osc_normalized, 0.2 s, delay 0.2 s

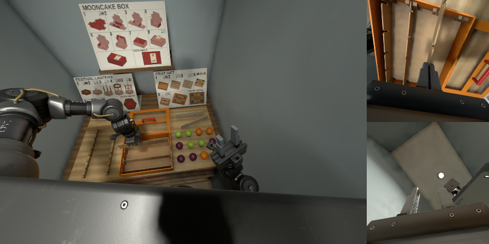R 286 -109 528, 18 29 94, -56 82 -15, 40. L 416 289 149, 1 -5 -100, 98 18 0, 2. Base. Camera 121 3 829, 56 3 -83, 5 -100 0

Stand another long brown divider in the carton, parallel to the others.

[0.000, 0.000, 0.000, 0.000, 0.000, 0.000, 0.27, 0.000, 0.000, 0.000, 0.000, 0.000, 0.000, 1.00, 0.000, 0.000, 0.000]
